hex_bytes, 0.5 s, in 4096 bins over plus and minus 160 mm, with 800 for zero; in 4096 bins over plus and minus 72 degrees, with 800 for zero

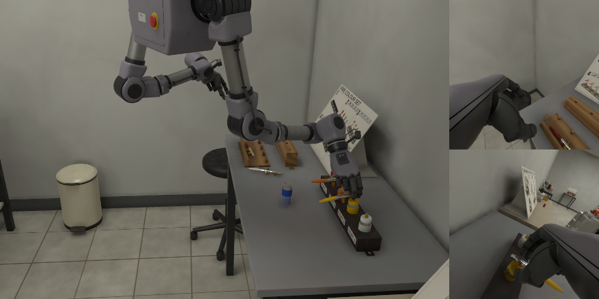R 424 705 1226, 24 97 -1, 9 -3 -100, 28, tips 15 25 125, 22 68 125, 5 68 126, -11 40 65, -27 38 59. L 7 573 1822, 47 88 -5, -11 0 -99, 28, tips 15 -17 125, 23 -76 126, 5 -43 74, -11 -40 66, -27 -38 59. Base. Camera 826, 1 42 91, 100 -1 0

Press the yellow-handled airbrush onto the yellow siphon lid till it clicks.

800800800800800800EDF80187F8007EF772800800787801800800800800800800800800800800800800B5C800800800800800800800800800800800800800800800800800800
